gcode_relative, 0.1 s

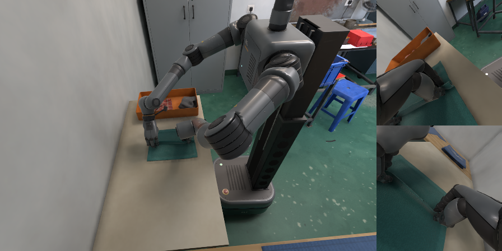R 571 92 18, 0 0 -100, -8 100 0, 0, tips 16 36 124, 24 51 125, 6 53 125, -13 48 121. L 396 77 19, 0 0 -100, -7 100 0, 0, tips 16 -35 124, 24 -51 125, 6 -53 125, -13 -48 121. Base. Camera 376 719 780, 2 -70 -71, -100 2 -4

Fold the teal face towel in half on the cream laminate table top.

T1 G91 G1 X0.2 Y0.0 Z2.5 A0.0 B0.0 C0.0 S0.0
T2 G91 G1 X-0.1 Y-0.4 Z2.4 A0.0 B0.0 C0.0 S0.0
